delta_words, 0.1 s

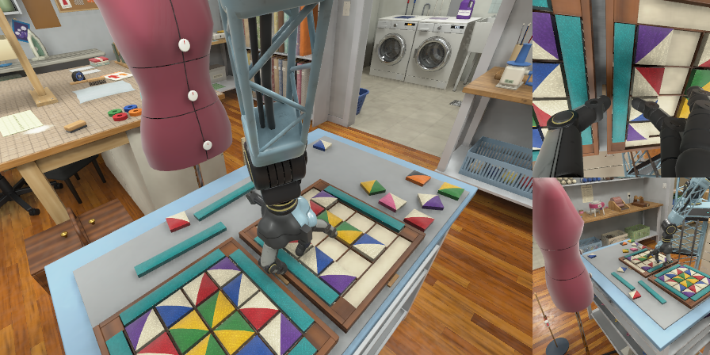R 29 501 388, 10 99 9, 74 -14 66, 35, tips 0 -30 176, 30 111 167, 0 28 178, -30 110 167. Base. Camera 563, -3 58 81, 100 5 0

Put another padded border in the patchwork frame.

R left 4 up 17 away 1 ccw 1 open 20t500489500i500510492m500511500r500510494 B500500500
